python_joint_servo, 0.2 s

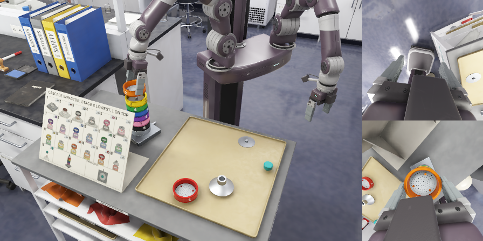R joints 90 10 19 102 -1 36 1, 56 -604 250, -1 -24 -97, -100 1 1, 90. L joints -21 31 26 88 0 35 21, 449 35 107, 0 0 -100, 0 -100 0, 94. Torso joints 714. Base. Camera 1050 -918 877, -70 36 -62, 49 87 -4
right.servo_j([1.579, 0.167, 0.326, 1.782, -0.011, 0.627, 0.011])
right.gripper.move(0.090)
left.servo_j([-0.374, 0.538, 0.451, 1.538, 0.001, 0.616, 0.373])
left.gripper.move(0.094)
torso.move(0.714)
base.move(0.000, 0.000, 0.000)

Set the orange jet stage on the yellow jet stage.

right.servo_j([1.578, 0.170, 0.330, 1.783, -0.011, 0.618, 0.011])
right.gripper.move(0.081)
